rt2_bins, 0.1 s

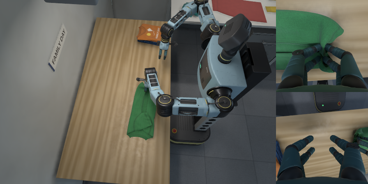R 332 -272 911, 2 17 -99, 11 98 17, 41, tips 18 -29 131, 19 28 131, -19 28 131, -19 -28 131. L 423 -41 807, 0 -2 -100, -11 -99 2, 2, tips 19 11 128, 19 -7 127, -19 -9 128, -19 8 128. Base. Camera 462 600 2039, 3 -44 -90, -100 -6 0

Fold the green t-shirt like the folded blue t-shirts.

0 128 128 128 128 128 128 160 128 128 128 128 128 128 128 128 128 128 128 128 128 130 134 127 128 128 255 128 128 128 128 128 128 128 128 128 128 128 128 128 128 128
